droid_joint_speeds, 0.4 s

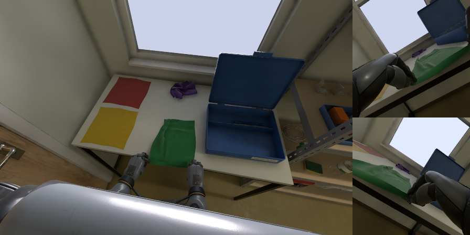R joints -18 25 -58 86 -96 -47 125, 336 -17 826, 54 13 -83, 84 1 54, 0, tips 15 41 124, 24 49 124, 6 51 125, -13 48 121. L joints -25 49 -45 93 -109 -39 155, 328 192 825, 55 -17 -82, -83 1 -56, 0, tips 12 -46 122, 23 -42 122, 6 -56 127, -13 -48 121. Torso joints 814. Base. Head 10 56. Camera 120 13 1557, 55 10 -83, 17 -99 0

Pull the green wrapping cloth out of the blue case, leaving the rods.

[-0.01, 0.00, -0.05, -0.09, -0.07, -0.06, 0.11, 1.00, 0.000, 0.000, 0.000, 0.000, 0.000, 0.000, 0.000, 0.000, 0.000, 0.000, 0.000, 0.000, 0.00, 0.00, -0.06, -0.07, -0.07, -0.08, 0.08, 1.00, 0.000, 0.000, 0.000, 0.000, 0.000, 0.000, 0.000, 0.000, 0.000, 0.000, 0.000, 0.000, 0.000, 0.000, 0.000, 0.000, 0.00, 0.00]
